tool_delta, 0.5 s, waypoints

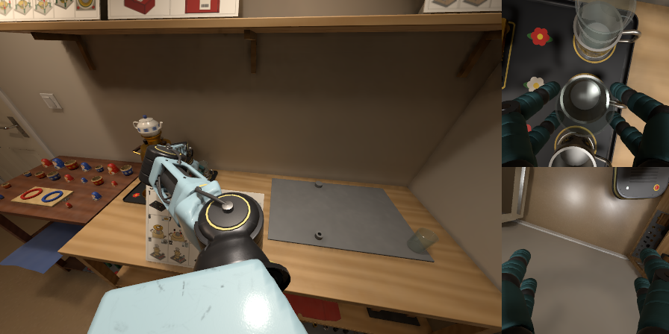R 372 247 -498, 0 100 0, -21 0 98, 112, tips 19 -66 131, 19 66 131, -19 66 131, -19 -66 131. L -298 563 697, 0 93 36, 100 0 2, 51, tips 18 33 131, 19 -34 131, -19 -33 131, -19 32 131. Base. Head 78 36. Camera 1456, 0 59 81, 100 0 0

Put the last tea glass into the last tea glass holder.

R500500500 L506501484500500500511t500506500i500495500m500494499r500507500 B500500501
